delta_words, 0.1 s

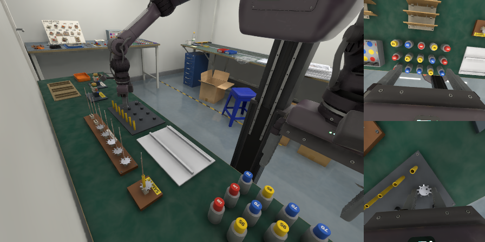R -268 418 769, 0 100 0, -16 0 99, 35. L 208 214 168, 0 100 0, -65 0 76, 110. Base. Camera 430, 3 54 84, 100 -6 0

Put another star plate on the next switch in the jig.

R up 7 tipaway 0 close 11 L right 0 B500500500
